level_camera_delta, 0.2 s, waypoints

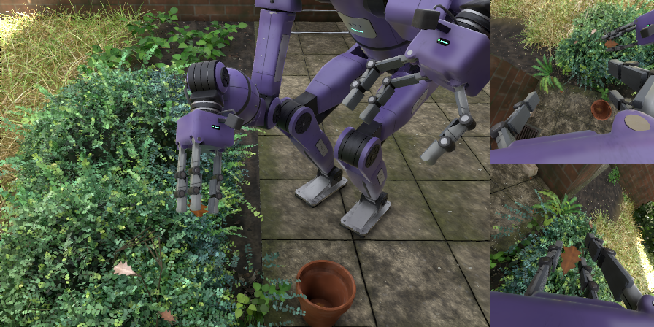R -81 515 540, -3 63 -78, -81 -47 -35, 40. L 205 322 473, -59 75 -31, -45 2 89, 128. Camera 1024, 0 62 79, 100 0 0

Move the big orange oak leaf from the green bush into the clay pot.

R530511507506484506496 L500500500
